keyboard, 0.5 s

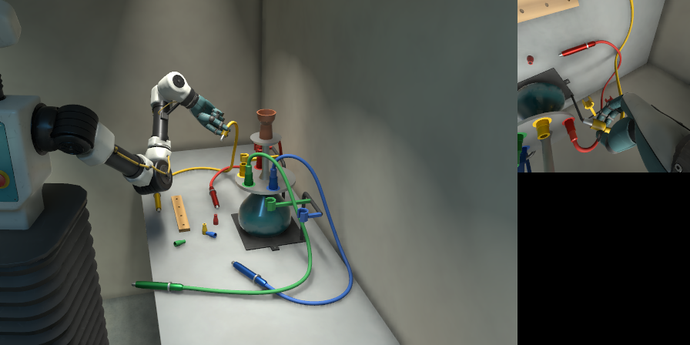R -103 626 1583, 87 35 -35, 3 67 74, 11, tips 14 35 123, 25 61 125, 6 60 124, -10 42 56, -22 41 51. Base. Camera 922, 0 44 90, 100 -1 0

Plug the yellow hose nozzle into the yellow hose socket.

> d20 r21 s70 i14 e15 l18 x11
